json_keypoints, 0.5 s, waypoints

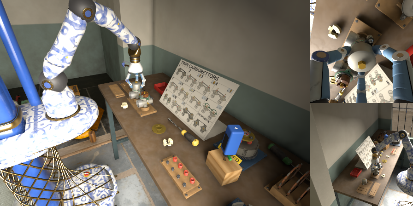R 485 43 960, 0 -1 -100, 100 -2 0, 50, tips 0 -32 146, 29 16 146, -29 17 146. Base. Camera 97 -830 1410, 44 73 -52, 86 -51 2
{"arm": {"points": [484.6, 43.9, 1080.5, 450.2, 43.7, 960.4, 520.0, 42.4, 960.6], "thumb": [0.0, -31.8, 145.6], "index": [29.2, 16.4, 145.6], "middle": [-28.8, 17.0, 145.9]}, "base": [0.0, 0.0, 0.000]}

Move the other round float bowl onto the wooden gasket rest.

{"arm": {"points": [484.7, 44.0, 1087.1, 457.6, 43.7, 967.0, 512.8, 42.7, 967.3], "thumb": [0.0, -8.8, 136.4], "index": [-1.8, -0.4, 129.7], "middle": [2.0, -0.9, 130.0]}, "base": [0.0, 0.1, 0.000]}
